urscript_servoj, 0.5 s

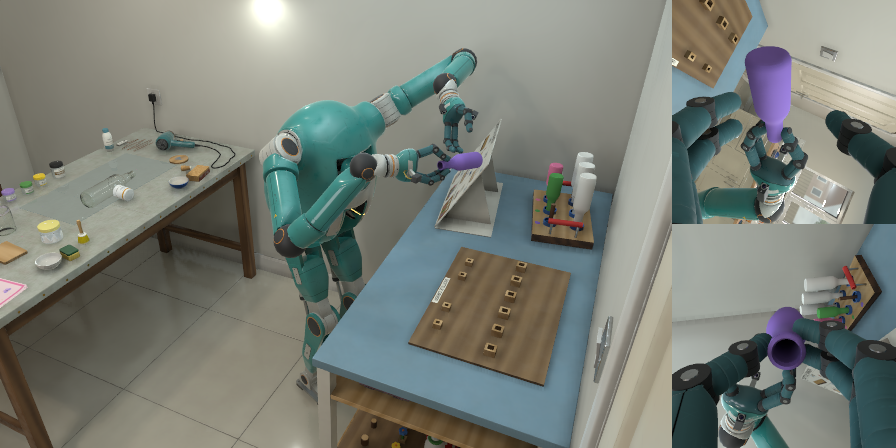R joints 60 44 -6 112 -94 58 -6, 521 -58 376, 43 90 -12, -7 -10 -99, 15, tips 0 -16 145, 12 15 146, -12 17 146. L joints 132 83 -89 129 -111 38 76, 490 66 404, 73 -57 -38, 43 -3 90, 65, tips 0 42 145, 12 -41 147, -12 -41 146. Torso joints 466. Base. Camera 1342 -1241 1037, -62 59 -51, 69 72 -1
servoj([1.0552, 0.7700, -0.1001, 1.9627, -1.6380, 1.0092, -0.1103]) # right
rq_move(224) # right
set_thumb([0.000, -0.016, 0.145]) # right
set_index([0.012, 0.015, 0.146]) # right
set_middle([-0.012, 0.017, 0.146]) # right
servoj([2.3107, 1.4561, -1.5573, 2.2472, -1.9426, 0.6567, 1.3231]) # left
rq_move(123) # left
set_thumb([0.000, 0.042, 0.145]) # left
set_index([0.012, -0.041, 0.147]) # left
set_middle([-0.012, -0.041, 0.146]) # left
set_torso([0.466])
set_base([0.000, 0.000, 0.0000])

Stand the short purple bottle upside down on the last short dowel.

servoj([1.0113, 0.7379, -0.0578, 1.9845, -1.6259, 0.9486, -0.0739]) # right
rq_move(254) # right
set_thumb([0.000, 0.004, 0.135]) # right
set_index([0.012, 0.000, 0.140]) # right
set_middle([-0.012, -0.001, 0.138]) # right
servoj([2.3108, 1.4575, -1.5578, 2.2476, -1.9418, 0.6563, 1.3197]) # left
rq_move(122) # left
set_base([0.000, 0.000, 0.0003])
